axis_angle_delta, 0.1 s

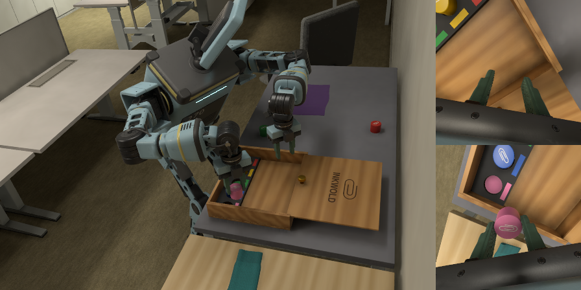R 579 -266 140, -1 0 -100, 38 93 0, 41. L 564 -1 118, 1 1 -100, 38 92 1, 45. Base. Camera 1353 -891 1017, -65 49 -57, 67 73 -13

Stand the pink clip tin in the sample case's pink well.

right position: 0.1 0.0 0.0; gripper: 2.8
left position: 0.1 0.0 0.0; rotation: -0.58 0.63 0.52 0.2
base: -1.0 2.6 -2.1
